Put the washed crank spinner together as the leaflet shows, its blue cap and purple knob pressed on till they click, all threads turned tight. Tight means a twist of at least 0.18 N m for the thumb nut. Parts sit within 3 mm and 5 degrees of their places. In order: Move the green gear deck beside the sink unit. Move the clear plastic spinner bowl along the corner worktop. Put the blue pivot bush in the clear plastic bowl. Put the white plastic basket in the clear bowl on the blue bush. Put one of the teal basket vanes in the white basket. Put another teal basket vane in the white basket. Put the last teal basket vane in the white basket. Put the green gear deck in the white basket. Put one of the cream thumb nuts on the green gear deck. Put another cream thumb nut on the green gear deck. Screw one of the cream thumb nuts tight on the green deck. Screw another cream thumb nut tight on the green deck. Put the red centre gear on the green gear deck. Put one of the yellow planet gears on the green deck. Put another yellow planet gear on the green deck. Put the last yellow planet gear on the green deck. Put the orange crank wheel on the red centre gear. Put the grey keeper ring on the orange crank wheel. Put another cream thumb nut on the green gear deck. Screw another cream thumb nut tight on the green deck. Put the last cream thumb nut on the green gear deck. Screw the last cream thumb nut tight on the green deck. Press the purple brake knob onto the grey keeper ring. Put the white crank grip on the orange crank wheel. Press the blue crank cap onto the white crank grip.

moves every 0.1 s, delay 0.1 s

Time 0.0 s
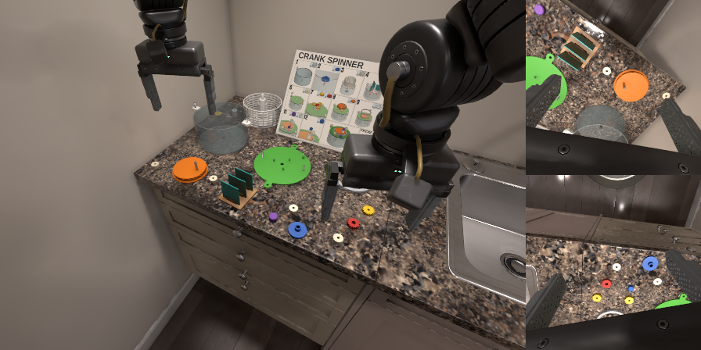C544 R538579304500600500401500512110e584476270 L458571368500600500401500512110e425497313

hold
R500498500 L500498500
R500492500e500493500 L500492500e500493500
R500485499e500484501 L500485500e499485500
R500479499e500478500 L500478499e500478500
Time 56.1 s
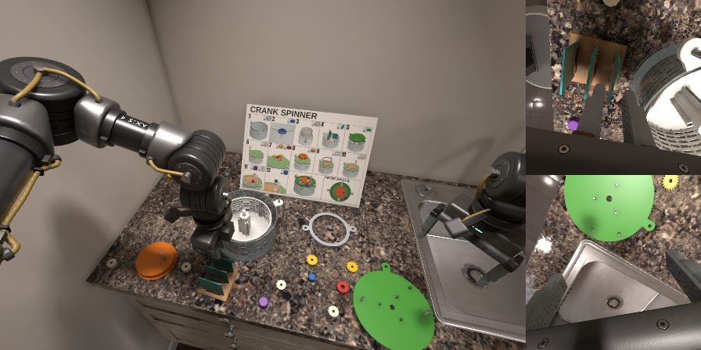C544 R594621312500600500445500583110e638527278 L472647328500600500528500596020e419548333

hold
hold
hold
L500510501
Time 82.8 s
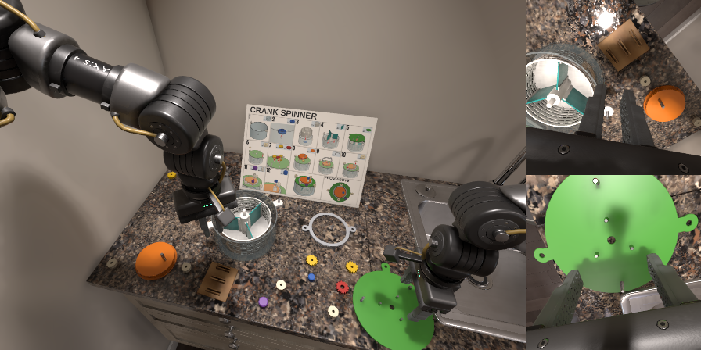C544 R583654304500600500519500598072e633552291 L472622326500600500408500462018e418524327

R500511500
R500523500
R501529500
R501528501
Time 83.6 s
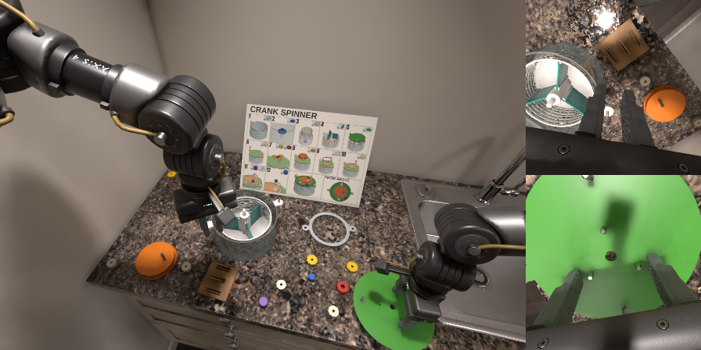C544 R583669304500600500519500598072e633565292 L472621327500600500408500462018e418524327

hold
R500500500500501500460
R500499500500501500460
R500499500500500500460
R500500499500500500460
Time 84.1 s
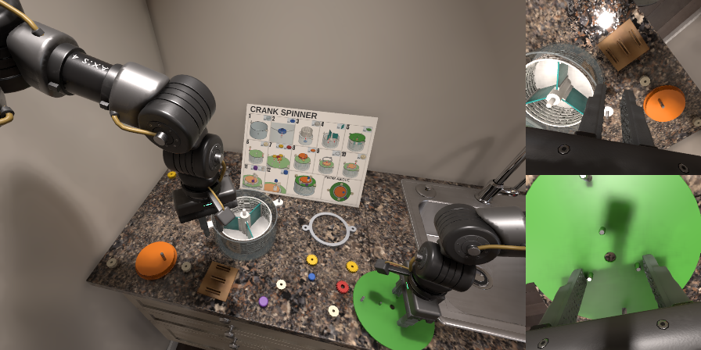C544 R583669304500600500520500598057e633565292 L472621327500600500408500462018e418524327

R500500500500500500490
R500500500500500500490
R500500500500500500490
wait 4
R500487500 L510500492
R500474500 L521500484e525496503
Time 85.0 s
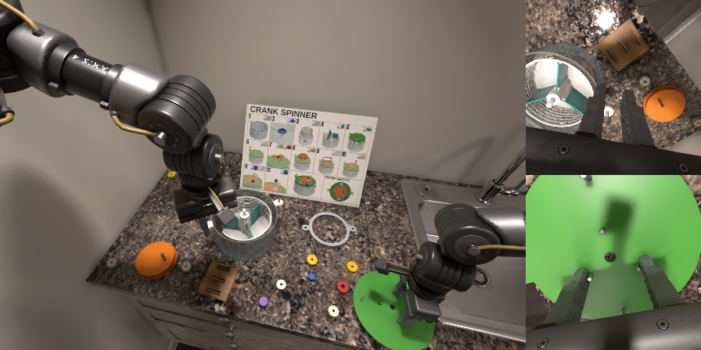C544 R584669304500600500520500598057e633565292 L472621327500600500408500462018e418524327

R500467500 L535500474e540495504
R501470499 L543499468e549496503
R500481499 L539499471e545498501
L528500479e533499499
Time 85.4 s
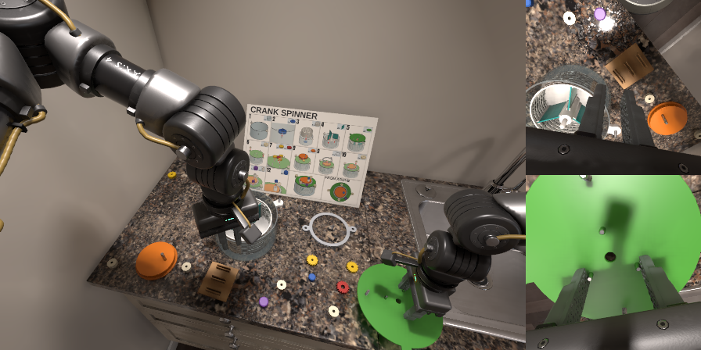C544 R584657304500600500520500598057e635557291 L486622317500600500408500462018e433523329

L514501489
hold
hold
hold
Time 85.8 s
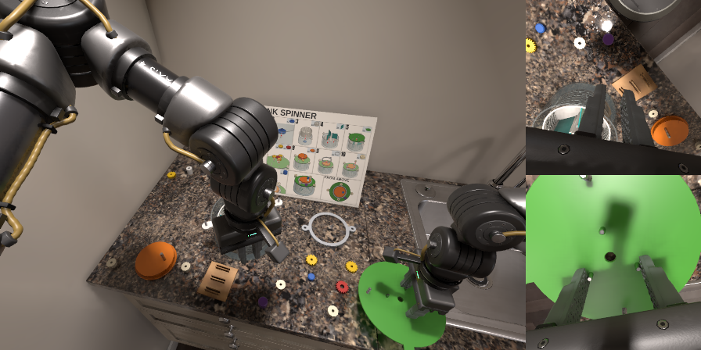C544 R583656304500600500520500598057e634556291 L493622311500600500408500462018e442522328

B500500501
B500500509
B500500525
R499499501 B500500543
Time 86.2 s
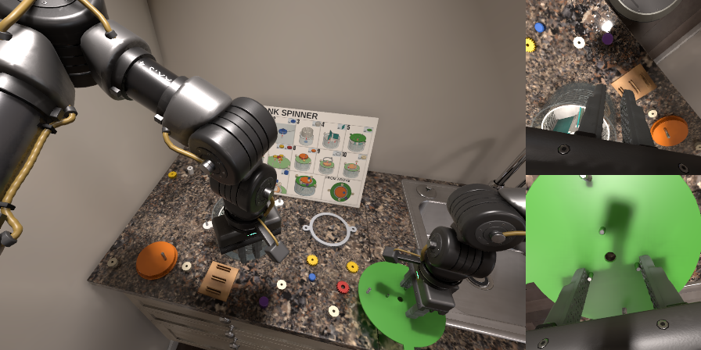C544 R583656304500600500520500598057e634556291 L493622311500600500408500462018e442523329

L496500501 B500500555
R496499502 B500500563
B500500567
B500500563
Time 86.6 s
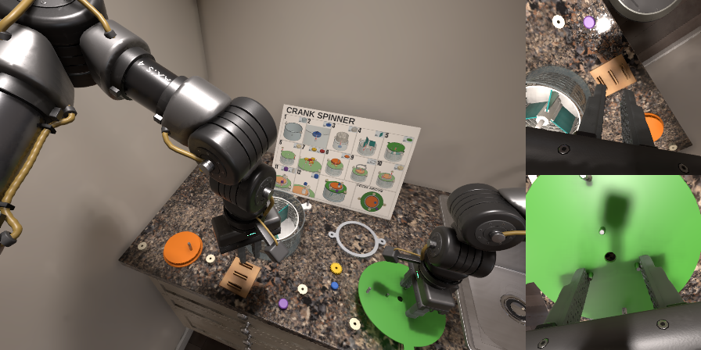C544 R583656304500600500520500598057e634556291 L493622311500600500408500462018e442522328

B500500553
B500500541
B500500526
R502499499
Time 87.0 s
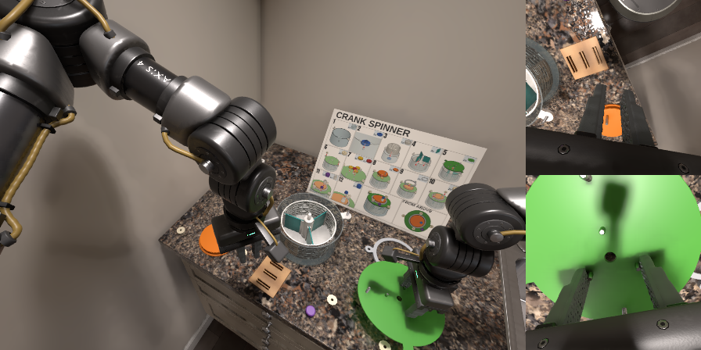C544 R583656304500600500520500598057e634556291 L493622311500600500408500462018e442522328

R502499498 L502500500
hold
hold
hold
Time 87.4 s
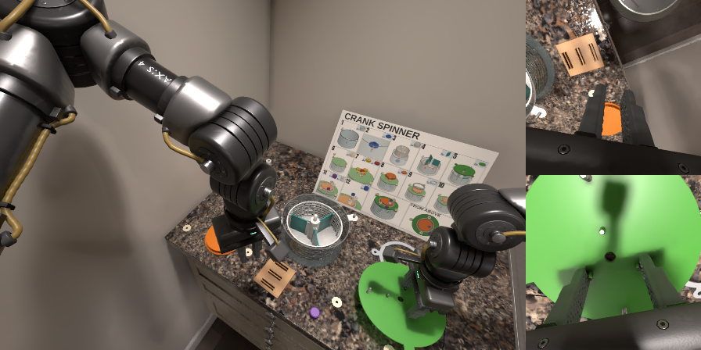C544 R583656304500600500520500598057e634556291 L493622312500600500408500462018e442523328

hold
R497491506500505500500
R494482513500511500500
R490472525500520500500
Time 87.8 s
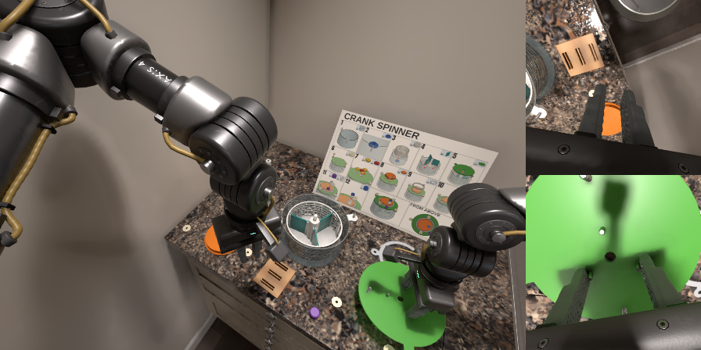C544 R583654305500600500522500597057e634555291 L493622312500600500408500462018e442523328

R485465535500528500500
R482461542500533500500
R481463544500534499500
R480472547500537499500
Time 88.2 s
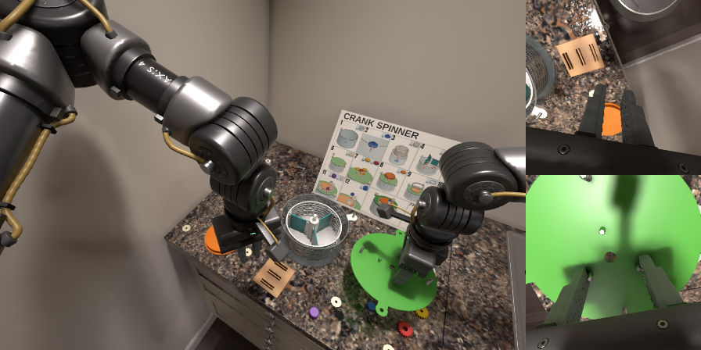C544 R577641318500600500557500582057e628546296 L493622312500600500408500462018e442523328

R479483551500541500500e464484523
R479493552501542500500e460489524
R480499551501540500500e461500523
R483505539501532500500e469507518
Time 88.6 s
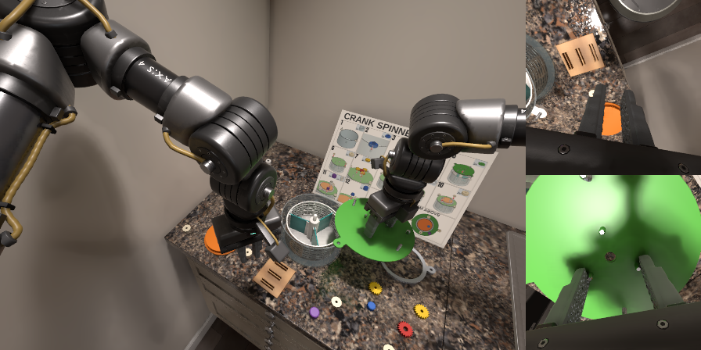C544 R569633339500600499593500538057e613539305 L493622312500600500408500462018e442523328

R489509525501521500500e480511512
R496507512501510500500
R500502503501503500500
R501500499
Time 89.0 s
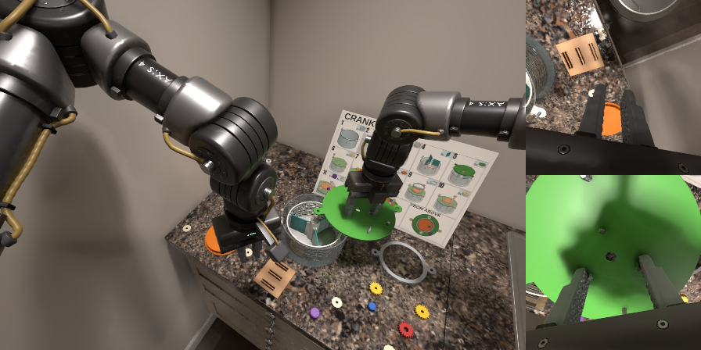C544 R563635351500600499600500504057e603543311 L493622311500600500408500462018e443523328

R500500499
hold
hold
hold
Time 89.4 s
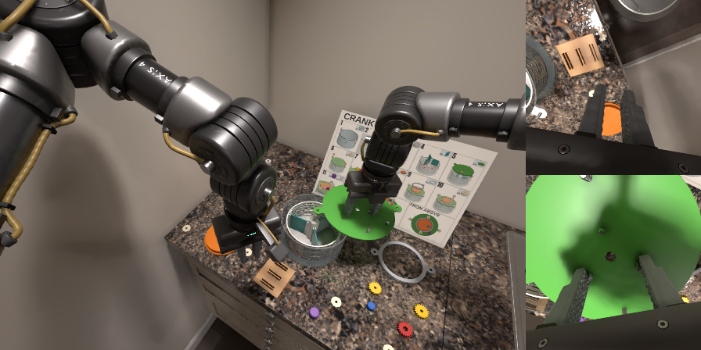C544 R563635351500600500600500504057e603543311 L493622312500600500408500462018e442523329

R500500500
hold
hold
hold
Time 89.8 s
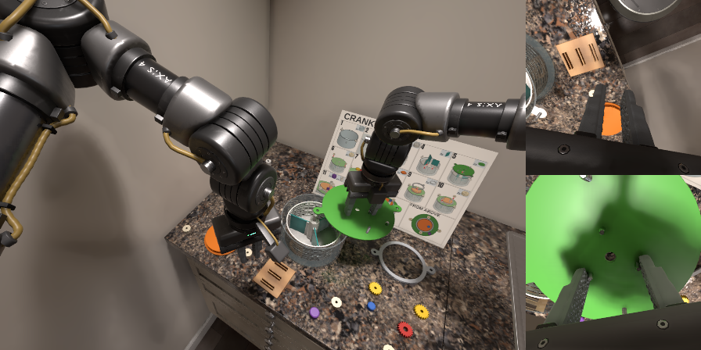C544 R563636351500600500600500504057e603543311 L493622312500600500408500462018e442523329

R485500499
R469501499
R454502499
R448502499
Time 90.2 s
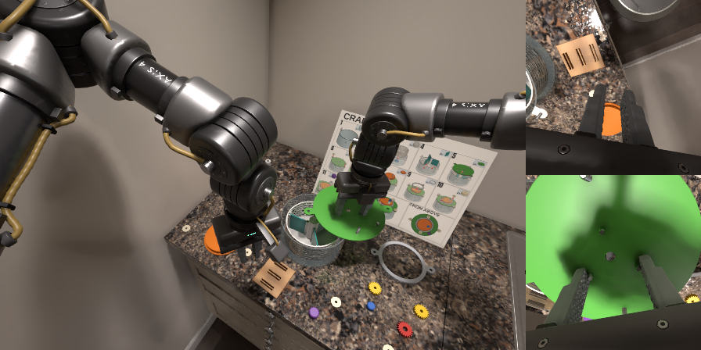C544 R555636351500600500600500504057e598544313 L493622312500600500408500462018e442523329

R451502498
R461502498
R479501499
R494501499
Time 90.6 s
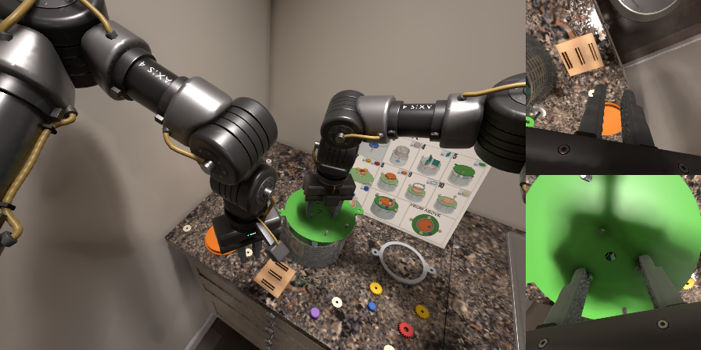C544 R537637350500600500600500504057e585546317 L493622312500600500408500462018e443523328

R501505500
R501509500
R500507500
hold
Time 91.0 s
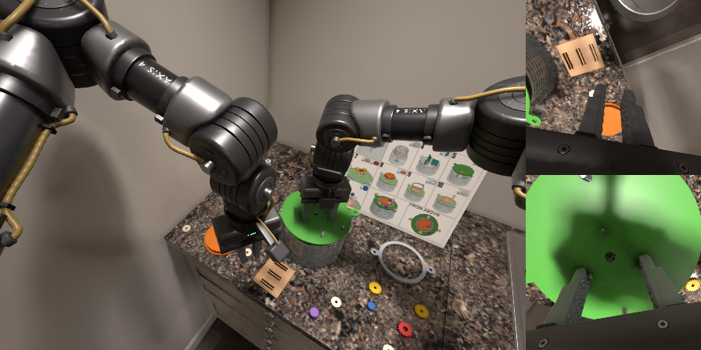C544 R536640350500600500600500504057e582548318 L493622312500600500408500462018e442523329

hold
hold
hold
hold
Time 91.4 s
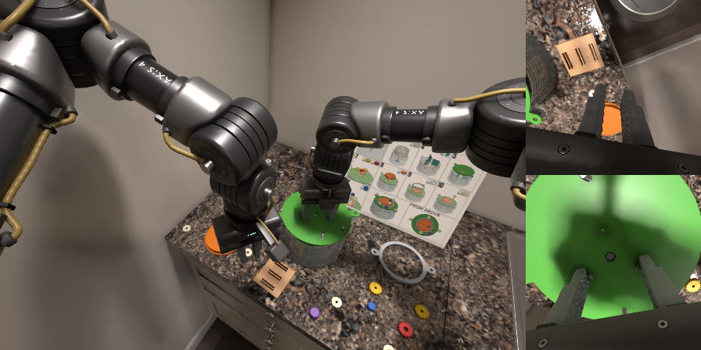C544 R536640350500600500600500504057e582548318 L493622312500600500408500462018e442523328

R500499500
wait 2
R501503500
R501507500
R501510500
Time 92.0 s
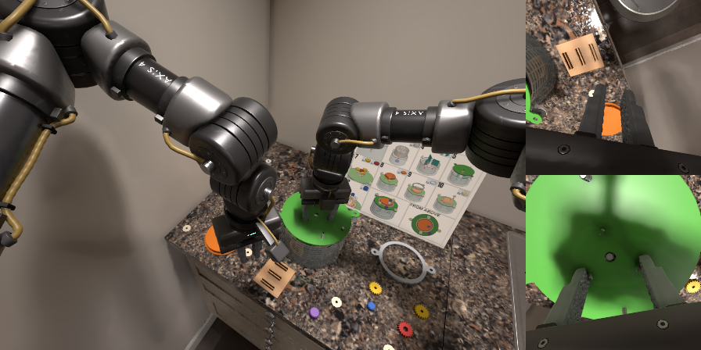C544 R536641350500600500600500505057e583549318 L493622312500600500408500462018e442523329

R500509500
hold
hold
R501500500
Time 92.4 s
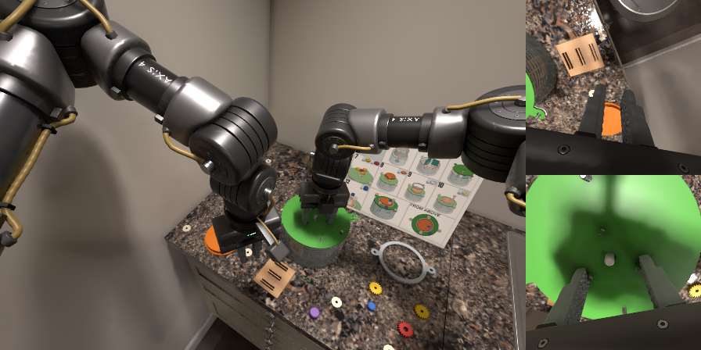C544 R536644350500600500600500504057e582551318 L493622312500600500408500462018e442523328

hold
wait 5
R501501500500500500511
hold
hold
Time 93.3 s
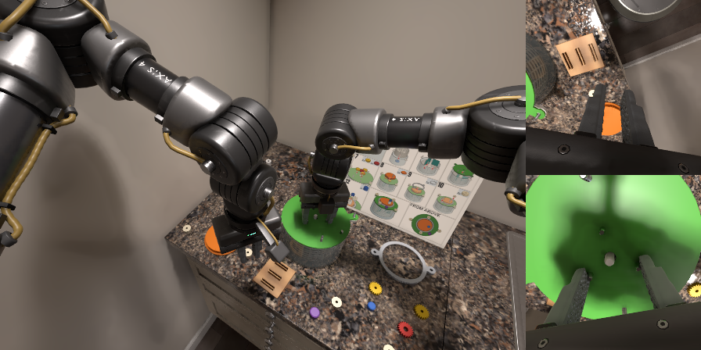C544 R536644350500600500600500505057e582551318 L493622312500600500408500462018e442523329

hold
hold
hold
R500493497
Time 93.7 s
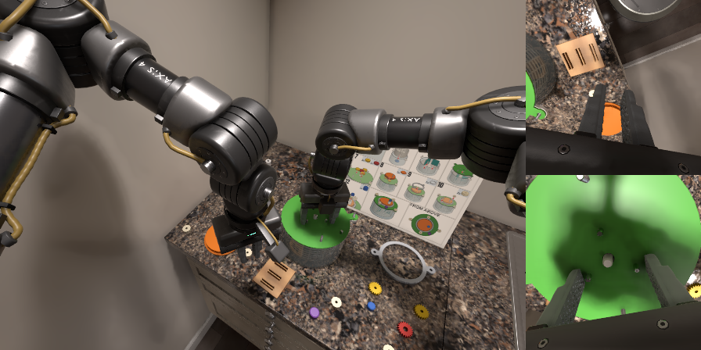C544 R536644350500600500600500505068e582551318 L493622312500600500408500462018e442523328

R501482494
R504480480500500500472e515482495
R509491458500499500500e525483492
R512505442e526491492
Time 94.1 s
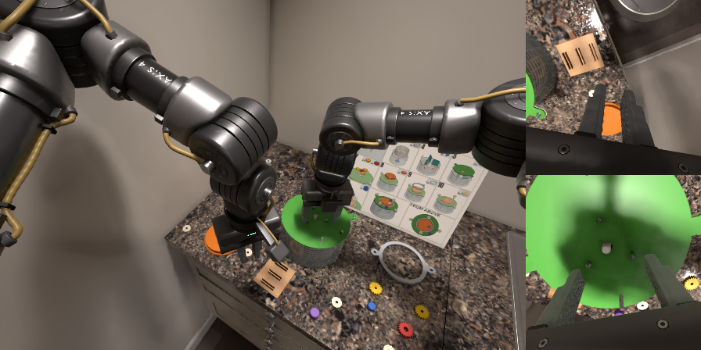C544 R537639346500600500600500504068e586547317 L493622312500600500408500462018e442523328

R513515438e525501493
R513525441
R512535446
R509535454
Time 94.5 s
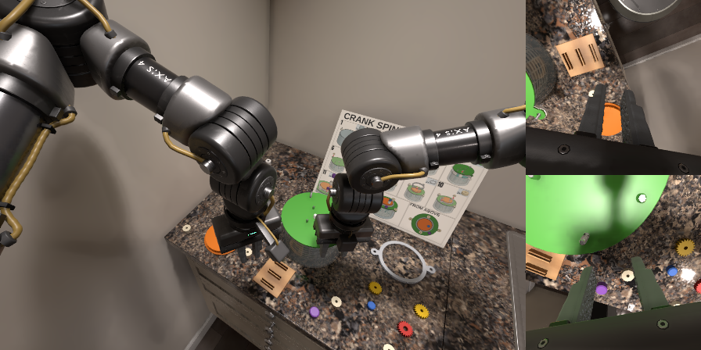C544 R542644323500600501600500505040e596547315 L493621312500600500408500462018e442522329

R506528465499499500500
R504517478
R502508490
hold
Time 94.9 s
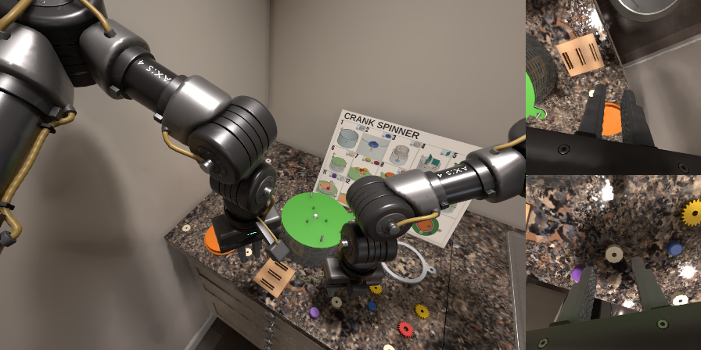C544 R546656307500600500600500506040e598557314 L493621312500600500408500462018e442522328

R500500500
hold
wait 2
R499499500
hold
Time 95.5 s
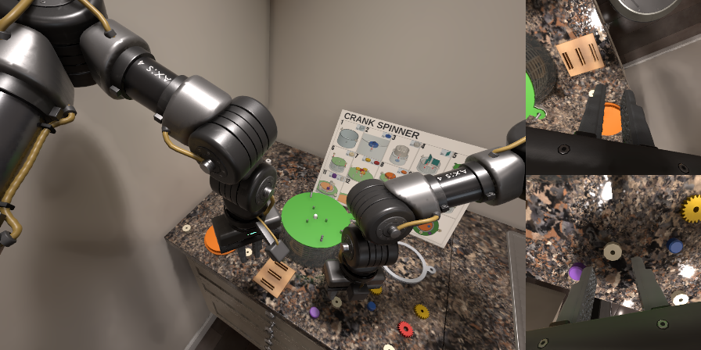C544 R546656307500600500600500506040e599558314 L493621312500600500408500462018e442522328

hold
hold
R500511500
R500521500
R500526500
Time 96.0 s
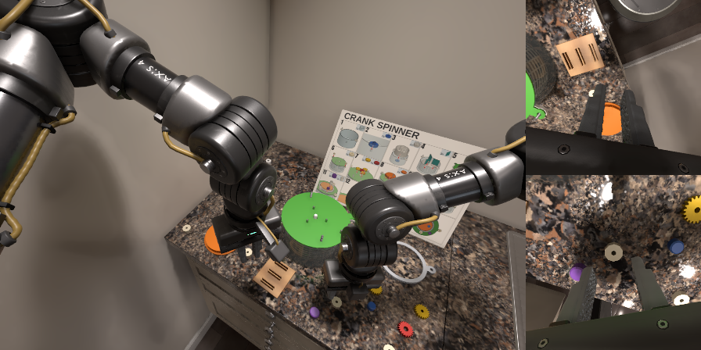C544 R546658307500600500600500506040e598559314 L493621312500600500408500462018e442522328

R500525501
R500521500e497516499
R500515500e497508500
R500508500e498504500
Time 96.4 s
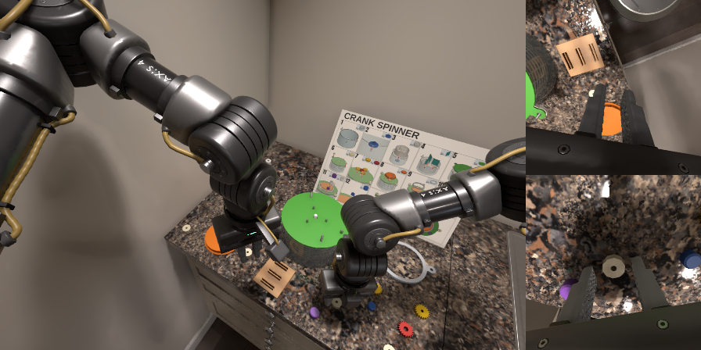C544 R546668307500600499600500506040e597568314 L493622312500600500408500462018e442522328

Re500504499
hold
hold
hold
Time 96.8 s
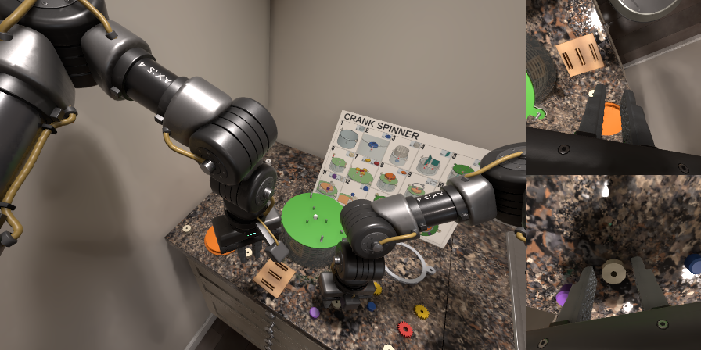C544 R546671307500600500600500506040e597570314 L493622312500600500408500462018e442523329

R499500499500500500460
hold
R500499500
hold
R500500500
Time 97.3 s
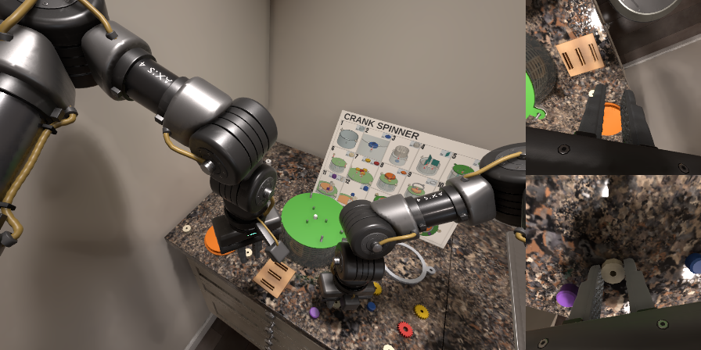C544 R546671307500600500600500506024e597570314 L493622312500600500408500462018e442523329

hold
hold
hold
R500488500 L499505504500485500522
R500474500 L499510508500469500500
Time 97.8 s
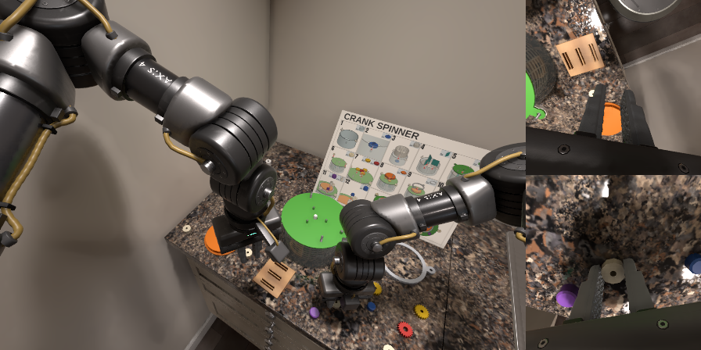C544 R546670307500600500600500506023e597570314 L493622312500600500408500460018e442523329

R500458500 L498514511500457500500
R500448500e502454501 L497516513500452500500e498510503
R500441500e502447498 L497517514500449500500e496517505
R500439499e504447494 L498516514500449500500e493522507
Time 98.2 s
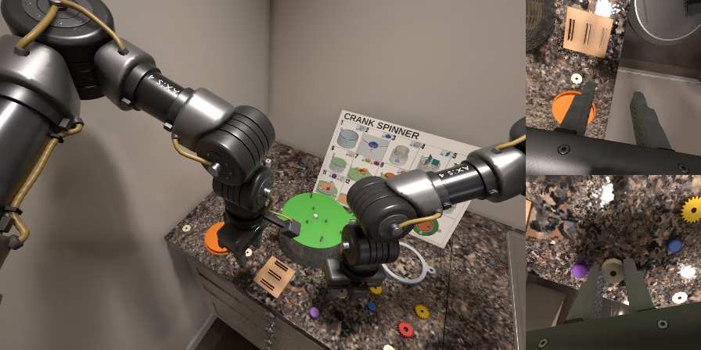C544 R546651307500600500600500506023e598556314 L492628317500600500451500413040e441527330

R500440499e505448490 L498517513500449500500e495520506
R500442500 L498517513501448500500
R500454500 L498517513501449500500
R500467500 L497516514501449500500
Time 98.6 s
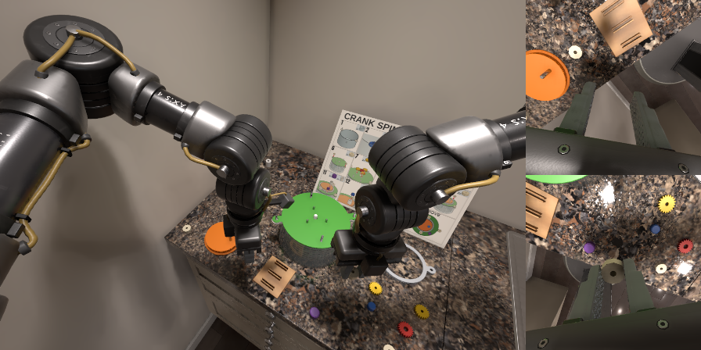C544 R546627307500600500600500506023e600534310 L491635323500600500523500403040e439536333

R500483500 L497517515500448500500
L497520516500450499500
L496528522500451500500
R499500501 L496533528501456500500e496528503
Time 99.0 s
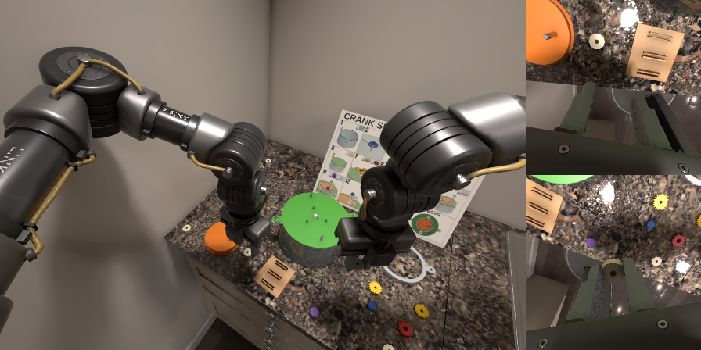C544 R546620307500600500600500506023e601527308 L490643329500600500583499444040e436545335

L496533527501469500500e498525502
L496527522501484500500e499521501
L498516512500495500500e500513501
L499505505e500504501
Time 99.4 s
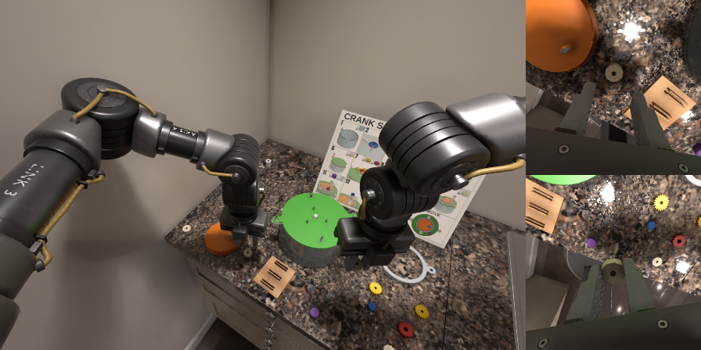C544 R546621307500600500600500506023e601527308 L488656339500600500598500480040e435556335

Le500500501
hold
hold
hold
hold
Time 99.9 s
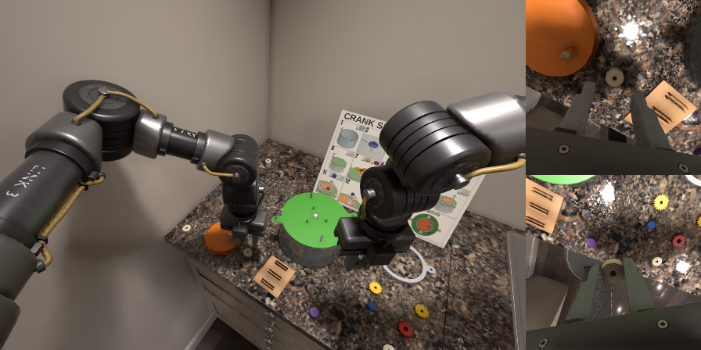C544 R546620307500600500600500506023e601527308 L488657340500600500598500480040e435557335

L501499500
hold
hold
hold
L500511499
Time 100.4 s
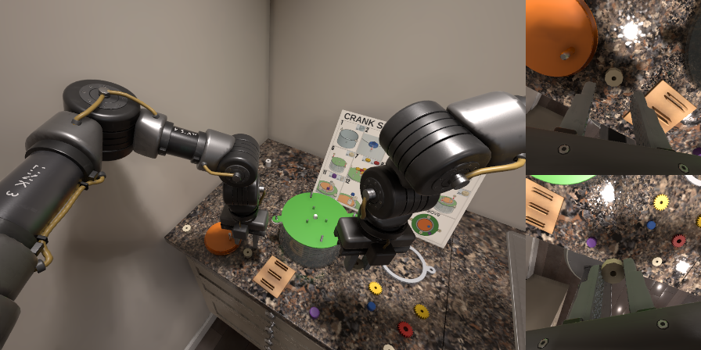C544 R546620307500600500600500506023e601527308 L488656340500600500598500480040e435557335

L501521499
L501526499
L501525500
L501521500
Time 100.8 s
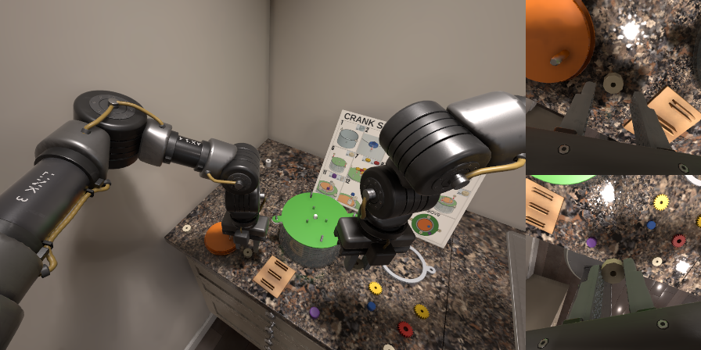C544 R546620307500600500600500506023e601527308 L489664340500600500598500480040e437563335

L501515499
L500508500
hold
hold
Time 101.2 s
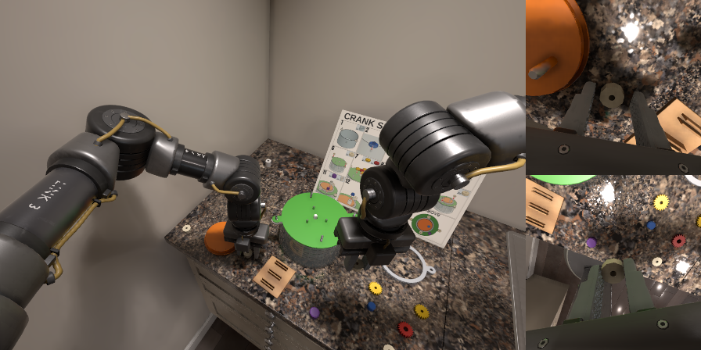C544 R546620307500600500600500506023e601527308 L489670340500600500598500480040e438568335

L500499500500499500460
hold
hold
hold
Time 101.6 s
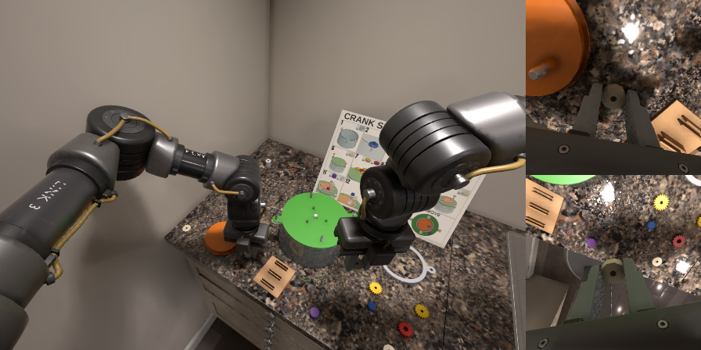C544 R546620307500600500600500506023e601527308 L489670340500600500598500481025e438568335

hold
hold
R503502508500490500500 L502490501500493500500
R507504518500478500500 L505478503500484500500
R511506527500466500500e508505498 L510467506500472500500e503481501
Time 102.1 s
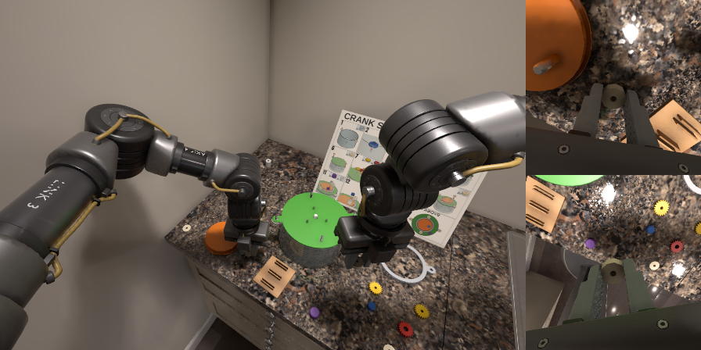C544 R546621309500600500599500516023e602528308 L490667340500600500599500488024e438567335

R513508533501458500500e508504498 L514461508500461500500e506479500
R514508536501455500500e506505499 L516458509500455500500e509475500
R514508537500454500500e504505500 L515458509499453500500e513469500
R514508537500453500500e500504501 L515460509499452500500e516464498
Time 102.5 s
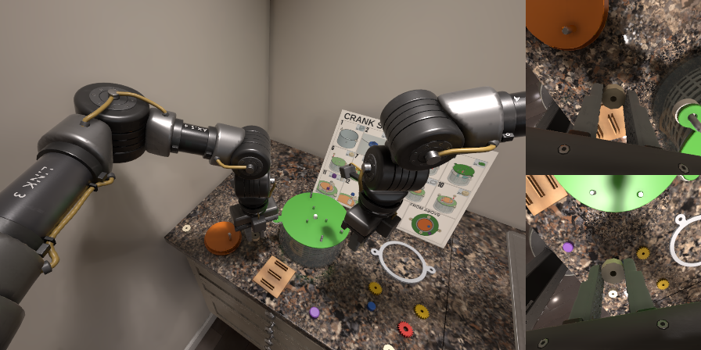C544 R551624323500600500572500569023e604530307 L495651344500600500590499543024e440558335

R514508537501452500500e497503502 L516463509500452500500e517466497
R514509537501452500500e494502503 L516471509500453500500e517476497
R513509537501452500500 L515479509500453500500e517484496
R513508537500453500500 L515486509500453500500e518489496
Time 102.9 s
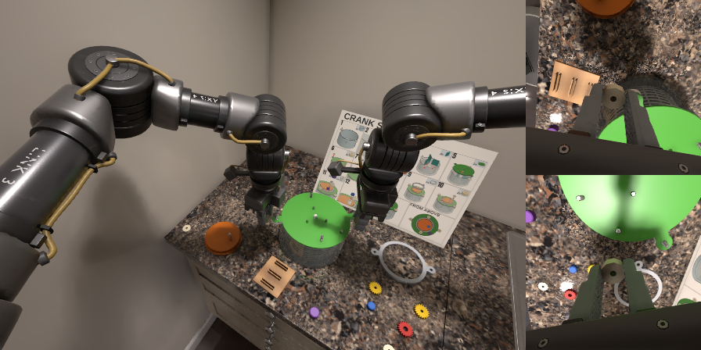C544 R557628339500600500512500599023e603532308 L502637348500600500542500591024e446545334

R513508536500455500500 L515489509500454500500e516496497
R511507530501462500500 L513490508500459500500e516493496
R508505522501471500500 L511493506500467500500e512496497
R505502512501483500500 L507495503500480500500e507497498
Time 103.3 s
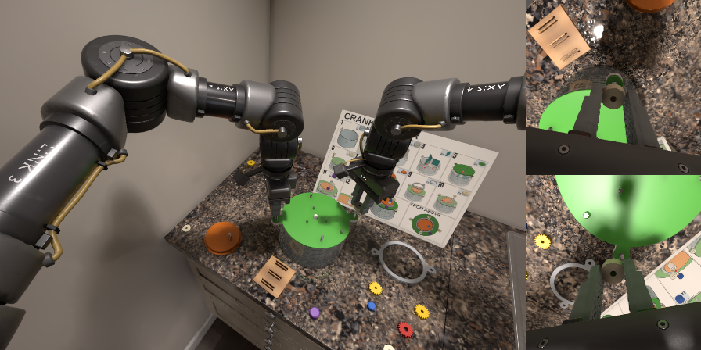C544 R562631353500600500454500589023e598532310 L508632351500600500480500598024e453541332

L502498500
R499500499500499500500
R499499499
hold
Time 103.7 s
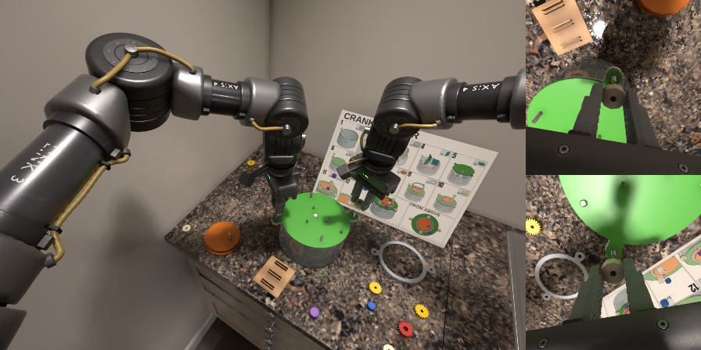C544 R563632355500600500446500584023e597532311 L509631352500600500469500595024e455541332

R500501500 L500501500
R500506500 L500506500
R499512500 L500512500
R499515500 L500516500
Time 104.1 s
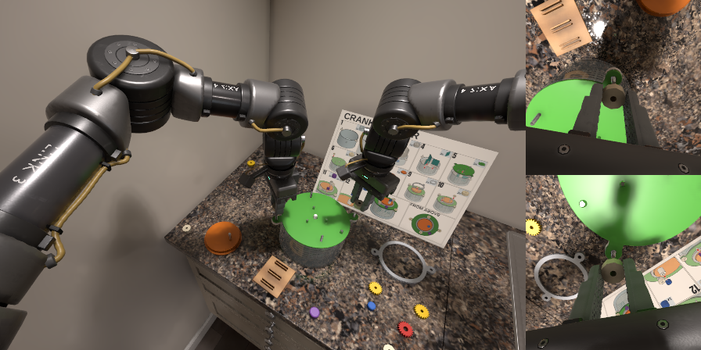C544 R563633355500600500446500584023e597533312 L509633352500600500469500595024e455541332

R499515501 L500516500
R500513500 L500513500
R500510499 L500510500
R500505499
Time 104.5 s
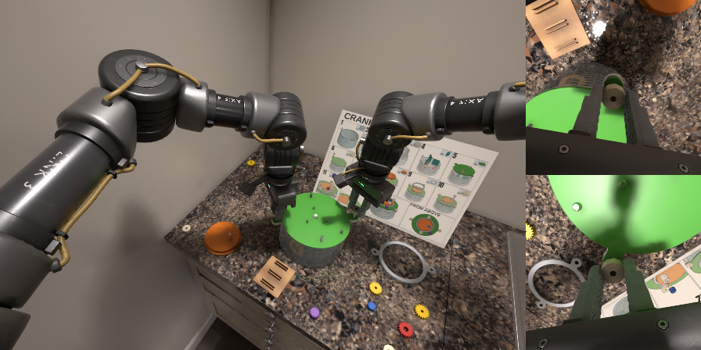C544 R563639355500600500446500584023e596537312 L509639352500600500469500595024e456546332

hold
R500500500
hold
L500501500
R500502500 L500502500
R500504500 L500504500
